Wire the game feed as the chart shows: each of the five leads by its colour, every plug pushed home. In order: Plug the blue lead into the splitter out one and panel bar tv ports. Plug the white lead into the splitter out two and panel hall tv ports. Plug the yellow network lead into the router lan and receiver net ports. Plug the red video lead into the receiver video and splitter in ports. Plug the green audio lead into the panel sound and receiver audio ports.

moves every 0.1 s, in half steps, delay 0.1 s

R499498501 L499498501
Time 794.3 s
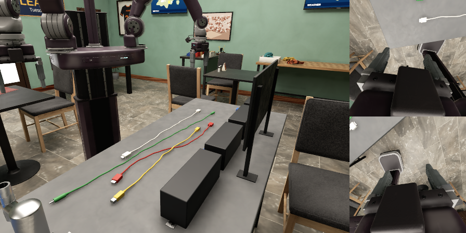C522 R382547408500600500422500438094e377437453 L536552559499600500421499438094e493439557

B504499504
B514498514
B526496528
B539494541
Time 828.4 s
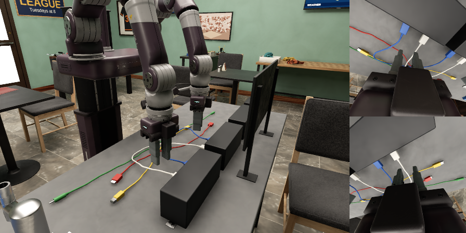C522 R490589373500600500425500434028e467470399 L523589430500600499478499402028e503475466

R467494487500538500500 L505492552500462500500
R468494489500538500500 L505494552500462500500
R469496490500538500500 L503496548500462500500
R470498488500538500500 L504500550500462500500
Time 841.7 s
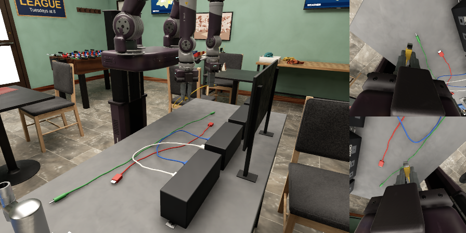C522 R515575475500600500403500474014e503448476 L552575536500600500512500401014e543448541

R589516565502466499500 L556516507499530498500
R589522560501468497500 L559520503500528500500
R582524554501470497500 L556522500500526500500
R573522545502472499500 L549522501499522498500
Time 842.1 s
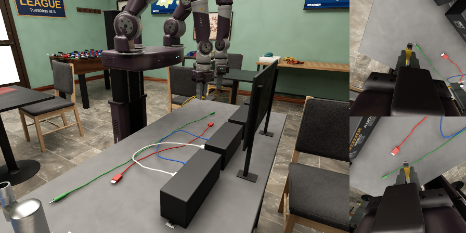C522 R537580490499600499414499449014e513456490 L565580538500600501488501401014e555453542

R572522543502472499500 L547522499499522498500
R580528549501470497500 L551524500500526500500
R586534551501468497500 L558530500500528500500
R583540546503466497500 L557538498499528498500
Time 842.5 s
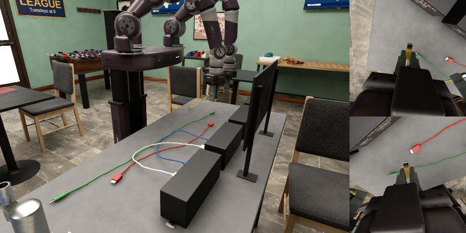C522 R551585498499600499425499433014e518463495 L575585538499600500472500404014e561458543

R575546536503468497500 L552546495499526498500
R562554524501470497500 L544552492499524498500
R549556511501476497500 L535554491499520498500
R535550502501482497500 L524546491499516498500
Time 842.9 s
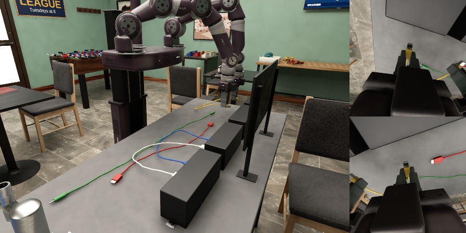C522 R567596505499600500442499418014e525479499 L586596537499600500455500411014e567469543

R522540496501488497500 L516536492499510498500
R511524496 L508522493
R503512497 L502510495
hold
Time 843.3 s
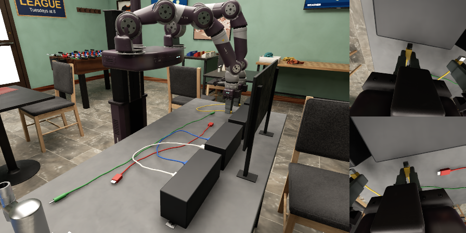C522 R571603504500600500448500414014e528491499 L590603535500600500449500414014e571478542

hold
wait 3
L497498499500502500500
R497500497 L497496497
hold
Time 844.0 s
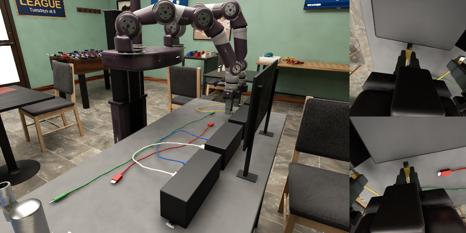C522 R572604504500600500448500414014e528491499 L590603535500600499449499414014e571479542

R497498497 L497498497
hold
hold
R499498498
R503498497500498500500 L499498498
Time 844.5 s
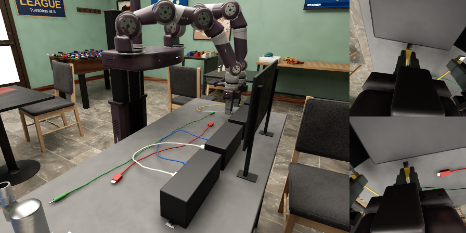C522 R571604504500600500448500414014e528491499 L590603534500600499449499414014e570479542

R507498495 L502498495
R509498495 L504500494
R509498495 L504500494
R506498493 L504500494
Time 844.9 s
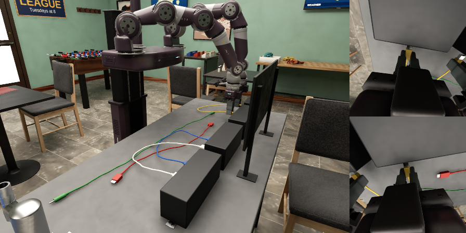C522 R573604503500600500449500414014e529492498 L591603534500600500449499414014e571479542

R506498493 L502500495
R506498493 L504500494
R508498493 L506498493
R509496495 L507496495
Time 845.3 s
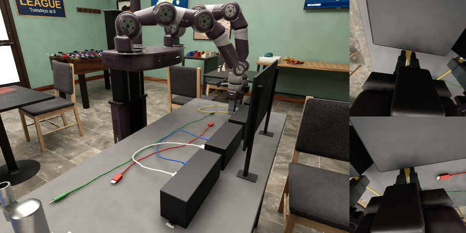C522 R575604502500600500449500414014e529493497 L592604533500600500449499414014e571480541

R509496495 L507498495
R506498493 L506498493
R510498492 L510500492
R512496493 L512500491
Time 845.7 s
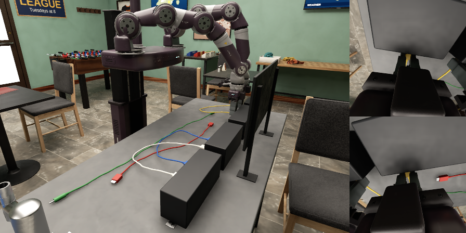C522 R577604501499600500449500414014e529495496 L593604532500600500449499414014e571481541

R514496492 L514500491
R516496492 L514500491
R518496491 L517500489
R521498488 L520500486
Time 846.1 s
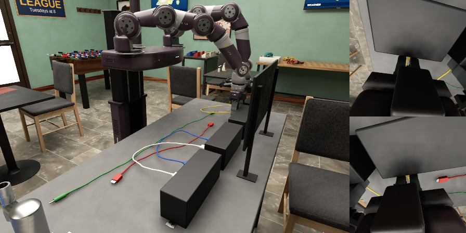C522 R578604500498600500449500414014e530497496 L595604531499600500449499414014e571482541

R523498487 L524500485
R525498486 L524500485
R523496487 L524500485
R525496486
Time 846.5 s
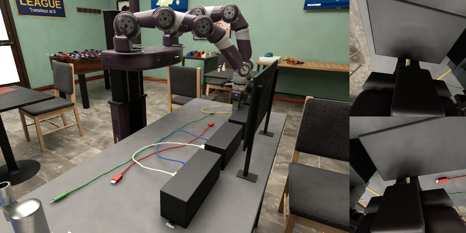C522 R579604499498600500449499414014e530499495 L596604531498600501449499414014e571483540

hold
hold
R522498490 L520500486
R518498491 L517500487
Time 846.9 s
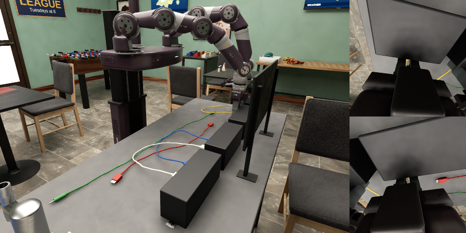C522 R579604499498600501449499414014e530500495 L596603531498600501449499414014e571483540

R512498493 L512500491
R506496498499500496514 L506500493499500496514
R502494499 L503498497
R493488503 L494492500
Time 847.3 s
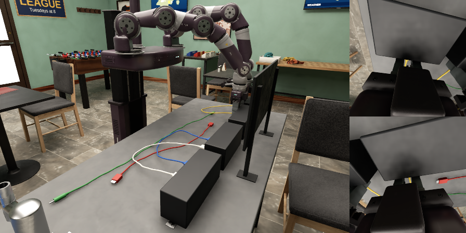C522 R580603499499600500449500414028e530498495 L597603530499600500449500414028e571482540

R483474506 L481474507
R473456508 L475454512499498498500
R461446500499504498500 L469446509499494498500
R448446486500510500506 L467446502500490500506
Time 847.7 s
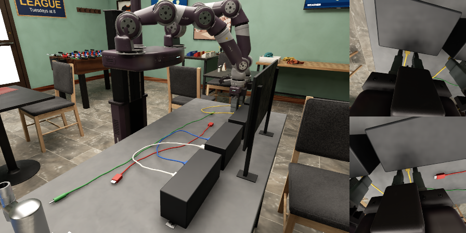C522 R576597500500600500449500414028e529490496 L594597532500600500450500414028e570476541

R436458462501516502500 L467460491501486502500
R429472441501520502500 L468474482501480502500
R423484426501522502500 L467484474500476500500
R421492421499524503500 L468492471500474500500
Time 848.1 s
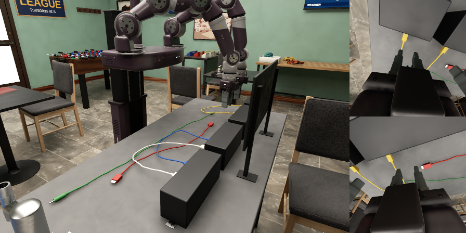C522 R563589492501600500439501421034e524475492 L587590530500600500461500408030e565467540

R418494418499526503500 L469494469500472500500
R417496416499528503500 L470494471501472502500
R419496415498528501500 L470494471500474500500
R419496415498526501500 L469494469498472501500
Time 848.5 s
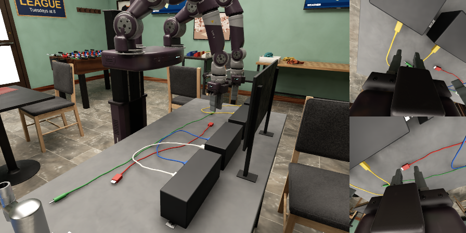C522 R546588474500600500425500434034e519467481 L581589523500600501481501402034e561465535

R420496417501526502500 L469494469498472501500
R420496417501528502500 L468496471500474500500
R420496417498528501500 L470496473500474500500
R417498416498526501500 L470496471498472501500
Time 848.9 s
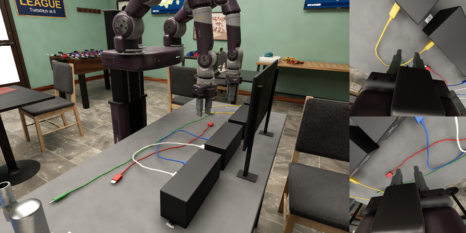C522 R530587457501600501413501450034e512463466 L574588517500600501501501400034e557464530

R420500417499526503500 L470500471498472501500
R420502419499528503500 L472502470498472501500
R420504417498530501500 L472504470500470500500
R420506417498530501500 L470504473500470500500
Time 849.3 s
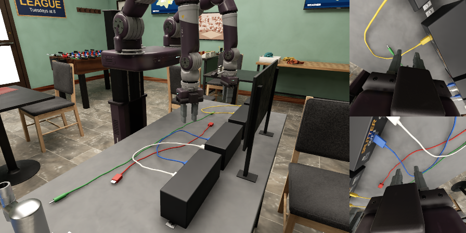C522 R513588439500600501405500469034e502462451 L568589510500600500523500403034e553464524

R420506419498530501500 L470506473498470501500
R420506419499530503500 L470506473498470501500
R420506417499530503500 L470506473498468501500
R420506419498528501500 L470506473500470500500
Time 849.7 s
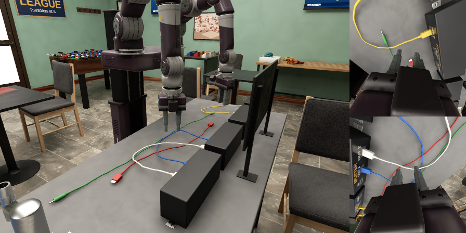C522 R496589422500600501400500490034e489463437 L562590504500600500544500410034e549465519

R420506417498530501500 L470508473500470500500
R420506417498530501500 L470506473498470501500
R421506421499528503500 L471506475498470501500
R424508424499526503500 L474508476498472501500
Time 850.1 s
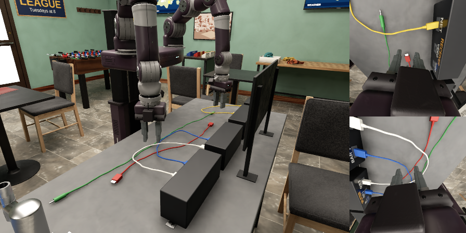C522 R479591404501600500401501512034e474466426 L556592498500600500564500423034e544467514

R431510430498522501500 L476512477498478501500
R437512436498518501500 L477514479498482501500
R441516441499516503500 L478516482500484500500
R447518450499512503500 L481516484500488500500
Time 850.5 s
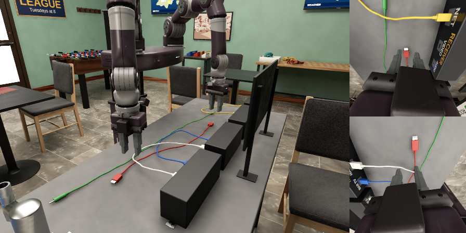C522 R465594389501600501404500527034e462472420 L551595492500600500576500434034e540470510

R455516455498510501500 L484516487498492501500
R462514463498508501500 L487514488498494501500
R473510474498506501500 L489510493500494500500
R482504486 L494504496
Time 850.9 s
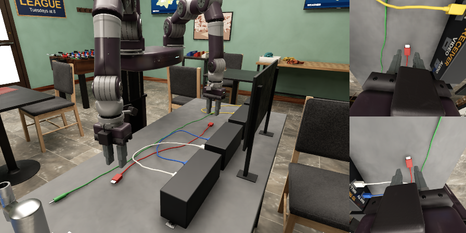C522 R456598380500600501406500533034e455479416 L548598489500600500580500439034e538473507

R491500493 L497502499
L499500503
hold
hold
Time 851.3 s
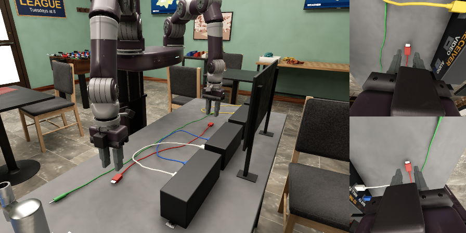C522 R454598378500600500406500534034e453481415 L547599489500600500580500440034e537474506

hold
hold
R500498504 L500498504
R500498506 L500500506
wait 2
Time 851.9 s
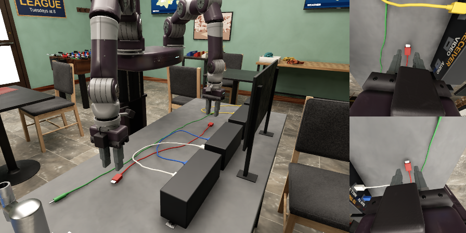C522 R455598379500600500406500534034e453480415 L547599489500600500580500440034e537474506

hold
R500506506 L497504497500494500500
R502516512 L495514491498490501500
R506530515500502500500 L491526486498484501500
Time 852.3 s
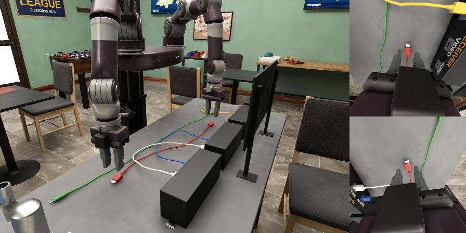C522 R455600380500600500406500534034e454481415 L547600488500600500582500442034e537475506

R507540519 L491536482500482500500
R504542516 L492540486500484500500
R502538510 L493536492
R500526506 L496526500498496501500
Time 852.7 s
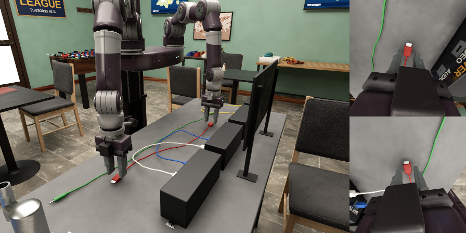C522 R456608382500600500406500535034e455487414 L545608485500600501588500452034e536482503

R501516504 L499516503
R501510502 L501510502
R499506503 L501508502
R499504503 L499506503
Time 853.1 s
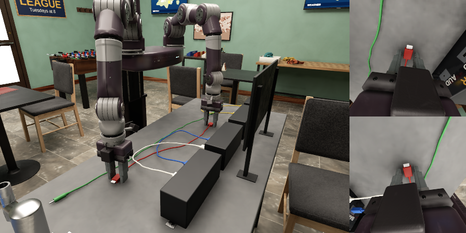C522 R456612383500600500406500535034e455491414 L545612484500600500588500453034e536487502

hold
R499502503 L499502503
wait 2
R499498503 L499498503
R499496503 L499496503
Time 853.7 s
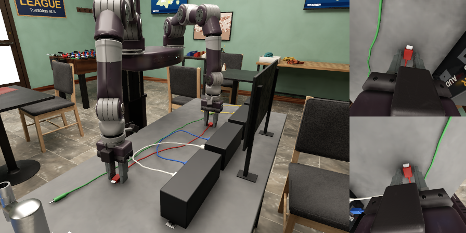C522 R456613383500600500406500535034e455492414 L545612484499600500588500453034e536488502

R499494503
R500494504 L500496504
hold
hold
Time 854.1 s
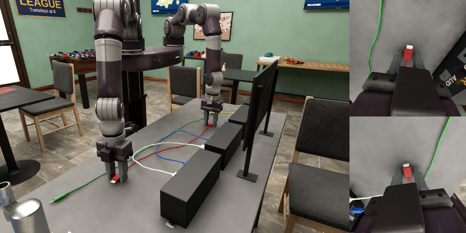C522 R456612383500600500406500535034e455491414 L545612485500600500588500453034e536487502

hold
R501498502500500500466 L498498501500500500466
hold
R499498503
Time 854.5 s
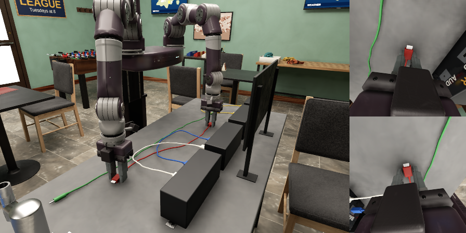C522 R456612383500600500406500535020e455491414 L545612484500600500588500453020e536487502

hold
R497494503 L498496505
R496488506 L492490507
R493480511 L480482510
R487472516 L464474518
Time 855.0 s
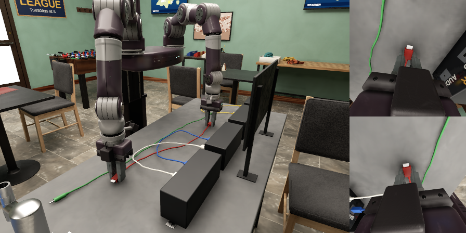C522 R456611383500600500406500535020e454489414 L544611485500600500588500453020e535485502

R475464520 L447468529
R469460525 L429462538
R464456529 L418458544
R462454529e486476509 L413456548e439452497
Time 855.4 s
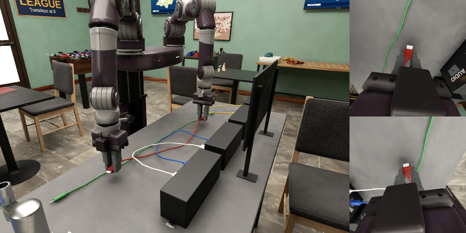C522 R451605387500600500406500535020e451483416 L534604490500600499588500453020e529478501

R462450529 L413452548
R464444529 L416446544
R473442531500498500500 L426444543501504502500
R487444535500494500500 L441446537501508502500
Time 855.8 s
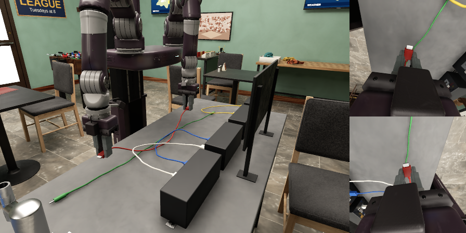C522 R444594392500600500406500535020e446472420 L516594500500600500588499453020e515467502

R509452541503486501500 L465454526501516502500
R533462547503480501500 L491464516501524502500
R554470552500474500500 L515472505502530499500
R571478557500470500500 L532478499502534499500
